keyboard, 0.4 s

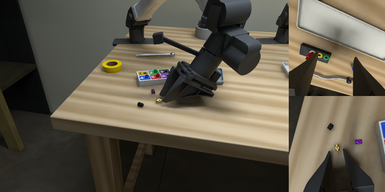R 47 310 487, -50 86 -10, -19 0 98, 26. L 549 219 586, -5 100 -7, 100 5 -5, 75. Camera 331, -1 54 84, 100 1 0

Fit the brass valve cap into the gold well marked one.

R> a1 f1 s1 x5
